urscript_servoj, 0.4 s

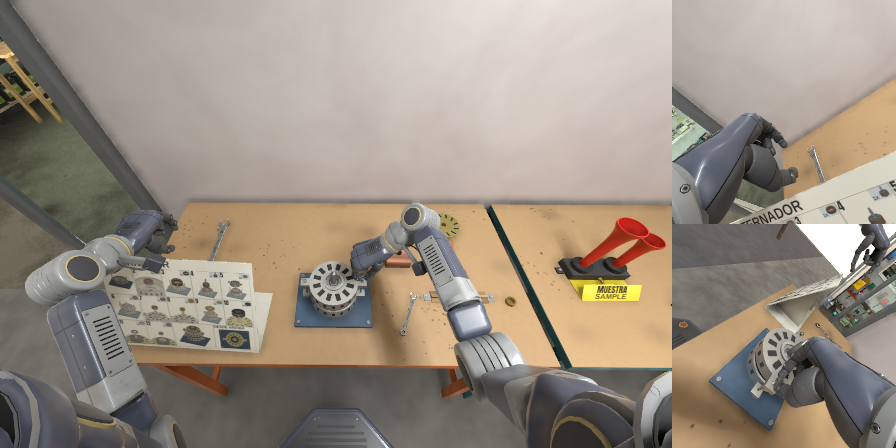R joints 16 32 -31 66 55 -91 -85, 475 -75 148, 0 3 -100, -16 99 3, 0, tips 15 37 124, 16 58 125, 6 45 63, -10 43 56, -22 42 51. L joints 72 16 -36 108 40 -67 -29, 493 389 307, 40 0 -92, -92 0 -40, 21, tips 15 -22 125, 15 -71 125, 6 -44 74, -10 -40 66, -21 -39 60. Torso joints 805. Base. Head 0 50. Camera 111 1 812, 64 0 -77, 0 -100 0
servoj([0.2804, 0.5579, -0.5446, 1.1546, 0.9537, -1.5884, -1.4862]) # right
rq_move(255) # right
set_thumb([0.015, 0.037, 0.124]) # right
set_index([0.016, 0.058, 0.125]) # right
set_middle([0.006, 0.045, 0.063]) # right
set_ring([-0.010, 0.043, 0.056]) # right
set_little([-0.022, 0.042, 0.051]) # right
servoj([1.2482, 0.2776, -0.6209, 1.8855, 0.7038, -1.1704, -0.5063]) # left
rq_move(200) # left
set_thumb([0.015, -0.022, 0.125]) # left
set_index([0.015, -0.071, 0.125]) # left
set_middle([0.006, -0.044, 0.074]) # left
set_ring([-0.010, -0.040, 0.066]) # left
set_little([-0.021, -0.039, 0.060]) # left
set_torso([0.805])
set_base([0.000, 0.000, 0.0000])
set_head([0.0013, 0.8715])

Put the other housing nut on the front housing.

servoj([0.2718, 0.5567, -0.5449, 1.1168, 0.9526, -1.5605, -1.5107]) # right
set_thumb([0.016, 0.047, 0.121]) # right
set_index([0.017, 0.048, 0.121]) # right
set_ring([-0.011, 0.044, 0.055]) # right
rq_move(201) # left
set_thumb([0.015, -0.021, 0.125]) # left
set_middle([0.006, -0.043, 0.074]) # left
set_base([0.000, 0.000, -0.0002])
